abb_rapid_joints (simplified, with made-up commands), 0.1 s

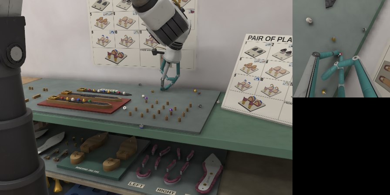R joints 43 22 -40 66 54 -74 19, 701 -176 24, 18 33 -93, 98 0 19, 33, tips 0 -11 200, -38 -22 123, -11 7 201. Torso joints 510. Base. Camera -457 -575 361, 88 37 -30, 38 -93 -3
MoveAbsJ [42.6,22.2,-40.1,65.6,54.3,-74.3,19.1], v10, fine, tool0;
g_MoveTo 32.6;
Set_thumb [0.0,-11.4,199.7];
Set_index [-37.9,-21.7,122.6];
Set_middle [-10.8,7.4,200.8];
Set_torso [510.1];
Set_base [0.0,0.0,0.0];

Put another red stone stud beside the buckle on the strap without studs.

MoveAbsJ [42.6,22.2,-40.1,65.5,54.3,-74.2,19.1], v10, fine, tool0;
g_MoveTo 17.8;
Set_thumb [0.0,-7.5,198.7];
Set_index [-37.9,-21.6,123.1];
Set_middle [-7.8,1.7,199.6];
Set_base [0.0,0.1,0.0];
